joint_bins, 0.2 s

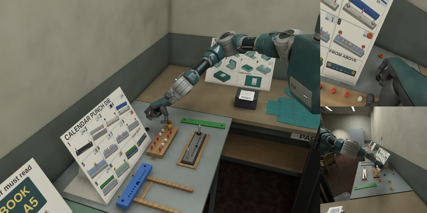R joints 59 67 -88 99 30 -51 100, 556 -331 889, 12 18 -98, 80 -59 -1, 29, tips 16 17 107, 16 78 107, 6 44 74, -10 40 66, -22 39 59. Torso joints 792. Base. Camera 676 831 1632, -10 -87 -49, -99 12 0

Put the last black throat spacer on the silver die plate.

133 123 121 97 142 149 113 77 128 128 128 128 128 128 128 128 128 128 128 128 128 128 128 129 128 128 128
